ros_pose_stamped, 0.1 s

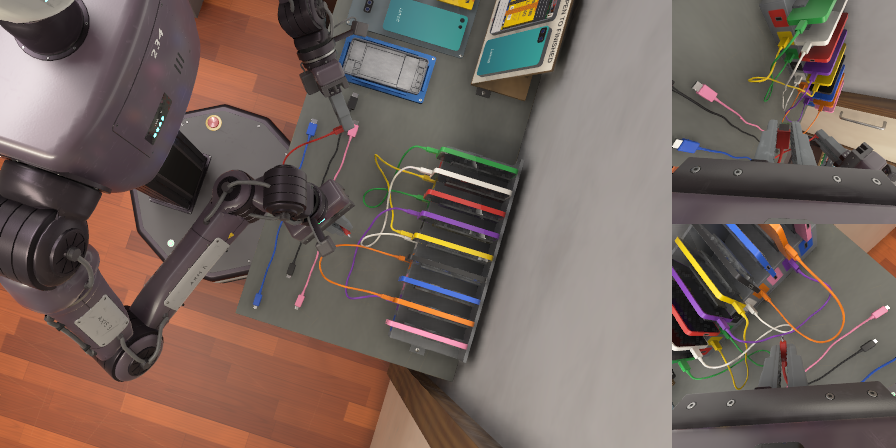R 396 -55 145, 46 -3 -89, -55 -80 -26, 7. L 341 133 142, 58 -61 -54, 36 -40 84, 16. Base. Camera 429 -171 1334, -4 10 -99, 95 31 0
right_pose: {position: {x: 0.3962, y: -0.0552, z: 0.1450}, orientation: {x: -0.919, y: 0.314, z: -0.229, w: 0.062}}
right_gripper: {position: 0.0068}
left_pose: {position: {x: 0.3414, y: 0.1326, z: 0.1418}, orientation: {x: 0.817, y: 0.319, z: 0.183, w: 0.445}}
left_gripper: {position: 0.0158}
base: {forward: 0.0000, left: 0.0000, turn_left: 0.000}

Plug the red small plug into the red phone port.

right_pose: {position: {x: 0.4196, y: -0.0183, z: 0.1480}, orientation: {x: -0.942, y: 0.218, z: -0.244, w: 0.080}}
right_gripper: {position: 0.0000}
left_pose: {position: {x: 0.3526, y: 0.1398, z: 0.1483}, orientation: {x: 0.855, y: 0.212, z: 0.119, w: 0.458}}
left_gripper: {position: 0.0000}
base: {forward: -0.0002, left: 0.0000, turn_left: 0.000}
